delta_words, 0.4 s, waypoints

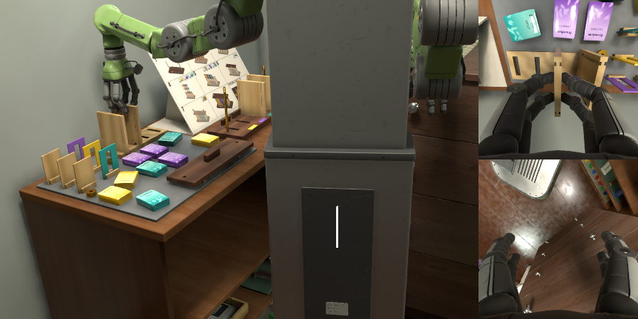R 451 524 1477, 0 100 -1, -32 0 95, 126, tips 18 -74 147, 18 74 147, -18 74 147, -18 -74 147. L -378 536 1621, 0 100 0, -54 0 -84, 5, tips 18 9 147, 18 -11 147, -18 -11 146, -18 10 147. Base. Camera 672, -3 41 91, 100 7 0

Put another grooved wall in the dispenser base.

R right 0 L right 47 up 41 away 13 ccw 5 close 5t500488494i500517492m500516493r500484493 B500500500
